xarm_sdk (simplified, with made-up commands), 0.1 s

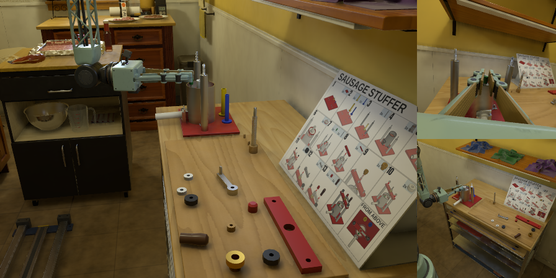R 784 325 1041, 97 -25 0, -25 -97 0, 12. Base. Camera 656 -946 1378, 14 90 -41, 99 -16 -1
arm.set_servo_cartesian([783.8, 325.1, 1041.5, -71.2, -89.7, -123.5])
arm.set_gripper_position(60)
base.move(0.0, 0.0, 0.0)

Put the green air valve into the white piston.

arm.set_servo_cartesian([783.7, 324.2, 1039.5, -101.1, -89.7, -93.7])
arm.set_gripper_position(44)
base.move(0.1, 0.0, 0.0)
